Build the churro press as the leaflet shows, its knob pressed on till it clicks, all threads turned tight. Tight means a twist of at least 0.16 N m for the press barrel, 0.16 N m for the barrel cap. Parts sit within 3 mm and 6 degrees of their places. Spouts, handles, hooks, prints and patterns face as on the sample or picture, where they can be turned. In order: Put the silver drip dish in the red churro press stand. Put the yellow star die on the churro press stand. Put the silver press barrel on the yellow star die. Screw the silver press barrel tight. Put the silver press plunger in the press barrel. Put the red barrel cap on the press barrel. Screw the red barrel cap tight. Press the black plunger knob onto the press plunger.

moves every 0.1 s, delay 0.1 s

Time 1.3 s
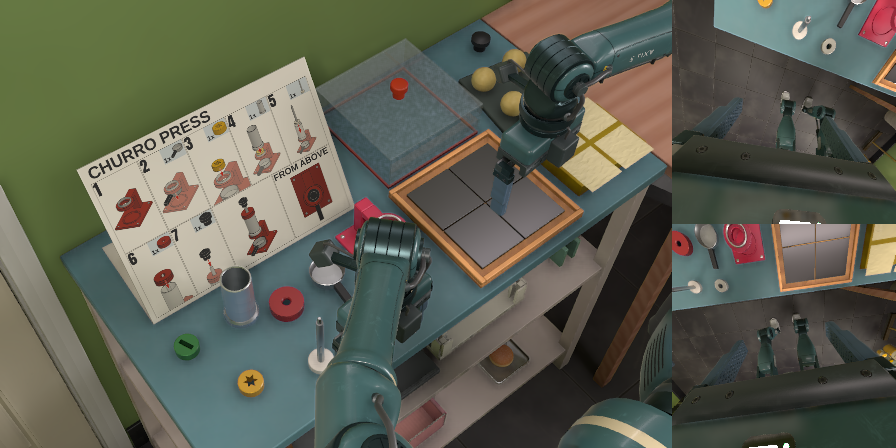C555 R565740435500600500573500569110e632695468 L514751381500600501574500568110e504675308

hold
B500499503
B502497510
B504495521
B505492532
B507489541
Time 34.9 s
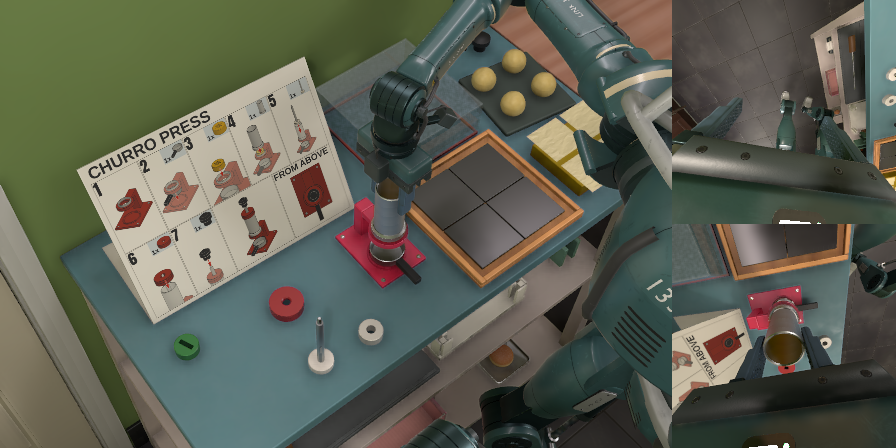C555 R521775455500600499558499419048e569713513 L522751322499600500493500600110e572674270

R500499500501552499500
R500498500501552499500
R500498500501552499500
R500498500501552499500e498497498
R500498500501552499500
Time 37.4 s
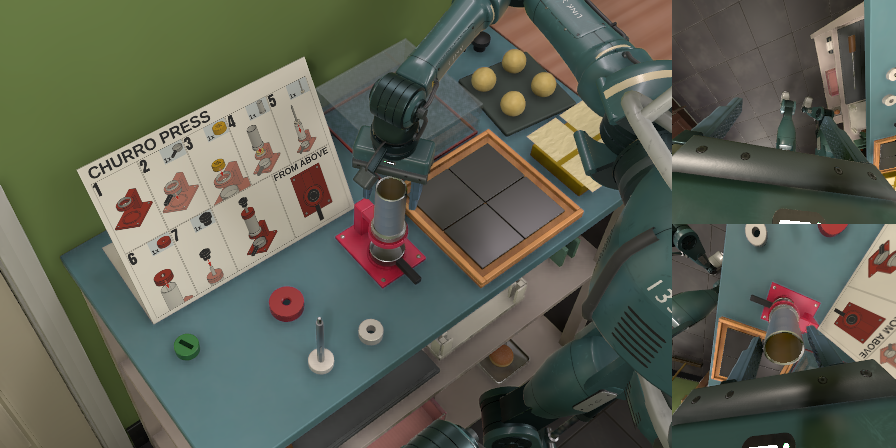C555 R521775455500600500404500527062e569713513 L522751322499600500493500600110e572674270

R500501500499456500500
R500500500499450499500
R500500500500449500500e499497500 Le500501500
R500500500500449500500
R500499500500450500500
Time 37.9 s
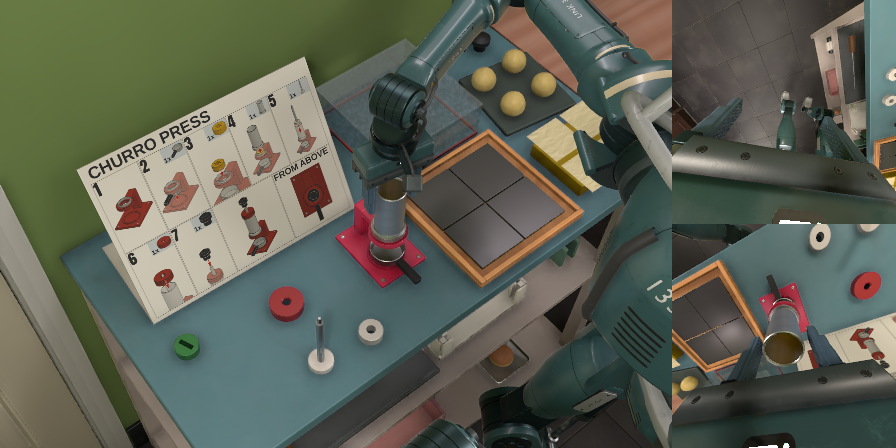C555 R521775455500600500417500445062e569713513 L522751322499600500493500600110e572674270

R500500500500450500500
R500500500500453500500
R500500500500470500500
hold
hold
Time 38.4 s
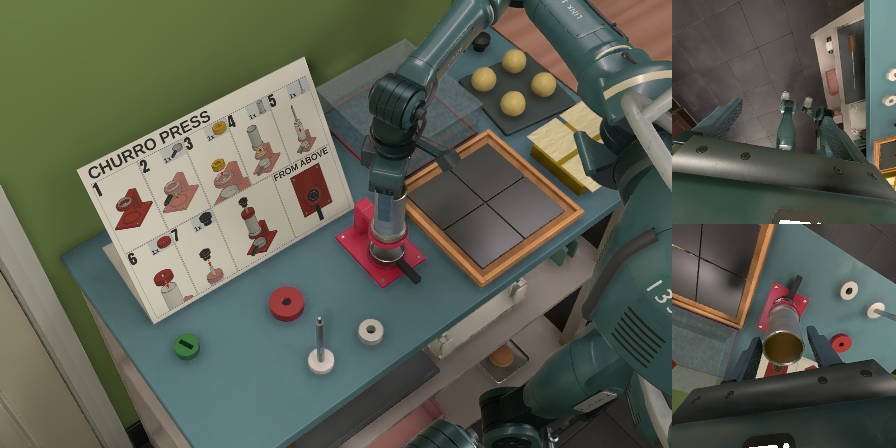C555 R521775455500600500476500403062e569713513 L522751322499600500493500600110e573674270

hold
R500500500500500500460
R500500500500500500460
R500500500500500500460
R500500500500500500460
R500500500500500500490
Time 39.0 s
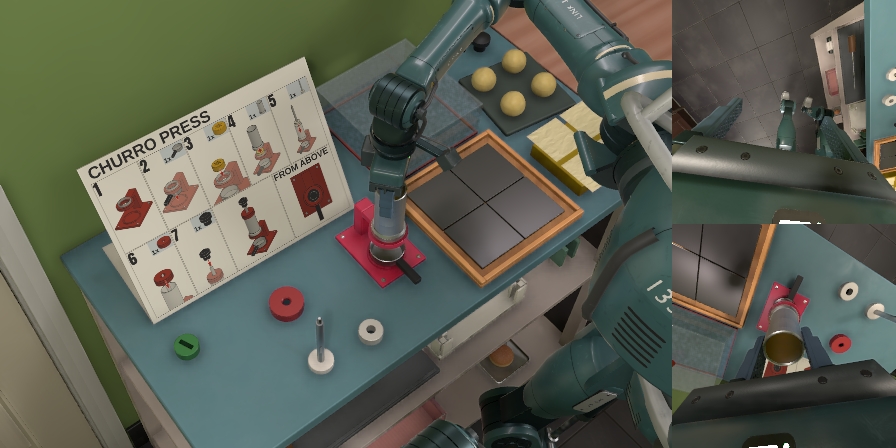C555 R521775455500600500476500403048e569713513 L522751322499600500493500600110e573674270

R500500500500500500490
R500500500500511500490
R500500500500531500500
R500500500500545500500e501498499
R500500500500549500500
R500500500500549500500
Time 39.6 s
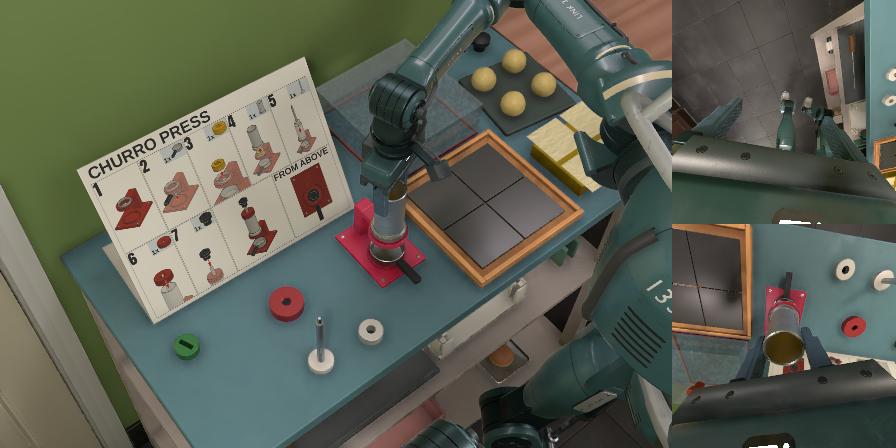C555 R521775455500600500440500420047e569713513 L522751322499600500493500600110e573674270

R500500500500549500500
R500500500501549500500
R500500500501550500500e500497499
R500499500501539500500
R500499500501518500500
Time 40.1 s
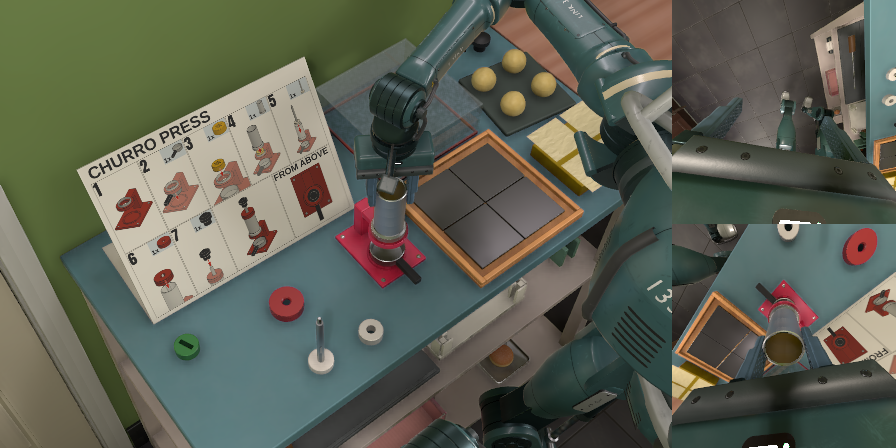C555 R521775455500600499400500502047e569713513 L522751322499600500493500600110e572674270

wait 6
R500498500
hold
hold
R500498500501504500500
R500498500501507500500
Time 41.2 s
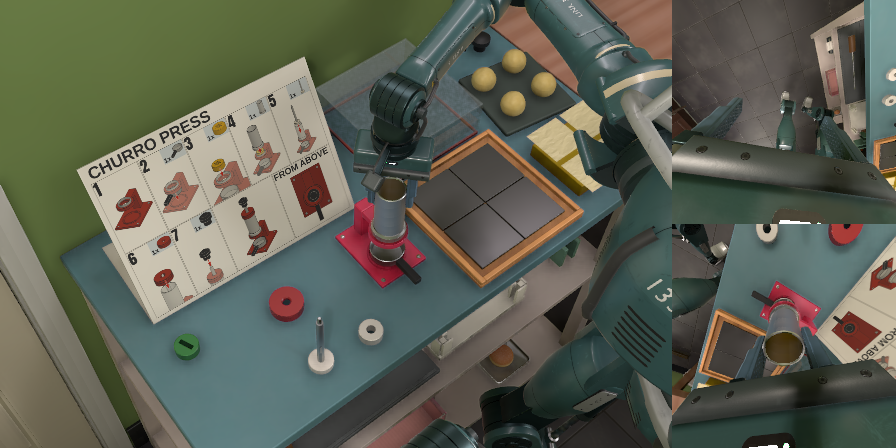C555 R521775455500600499402500517047e569713513 L522751323499600500493500600110e572674270

R500498500501505500500
hold
hold
R500498500501504500500
R500498500501508500500
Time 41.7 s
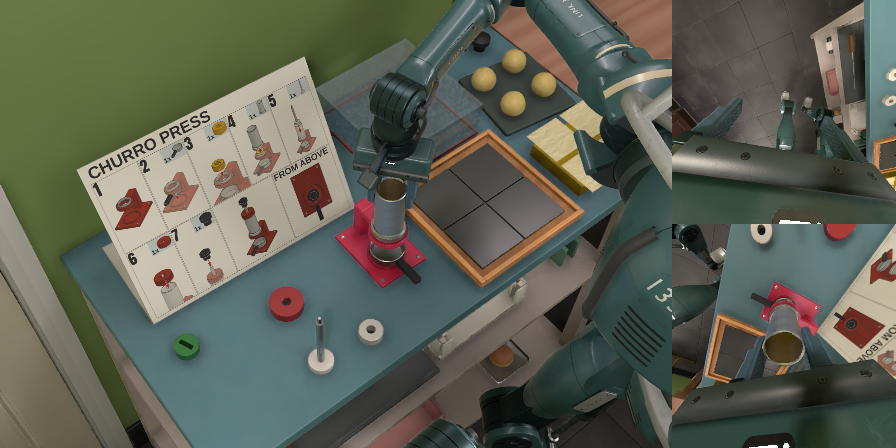C555 R521775455500600499403500524047e569713513 L522751323499600500493500600110e572674270

hold
hold
hold
R500498500501500500515
hold
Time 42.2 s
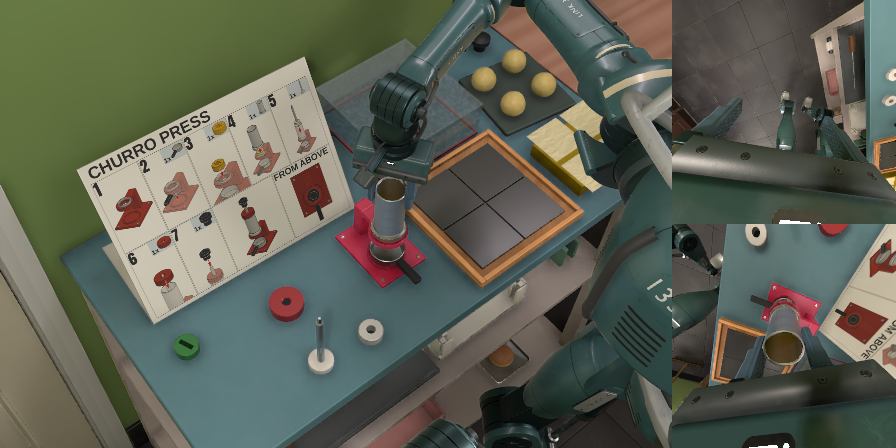C555 R521775455500600499405500531047e569713513 L522751322499600500493500600110e572674270

hold
hold
R500501500500496500500
R500501500500489500500
R500501500500477500500
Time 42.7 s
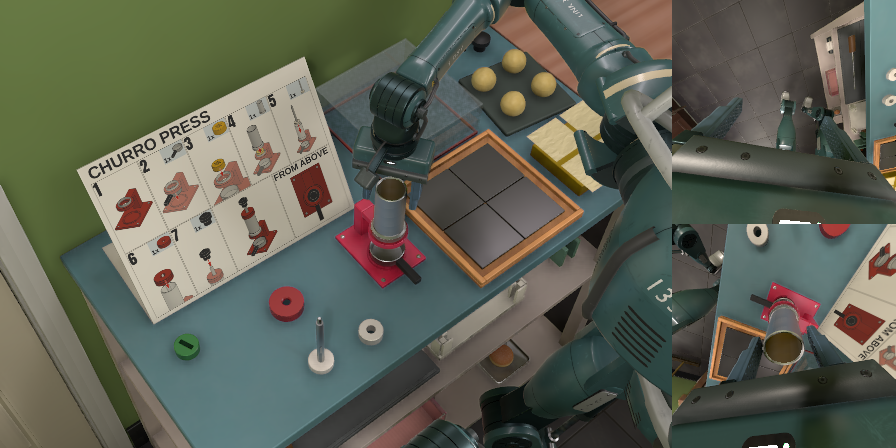C555 R521775455500600500403500526062e569713513 L522751322499600500493500600110e572674270

R500501500500463500500
R500500500500454500500
R500500500500451500500
R500500500500451499500e499497500 Le501500500
R500500500500451499500
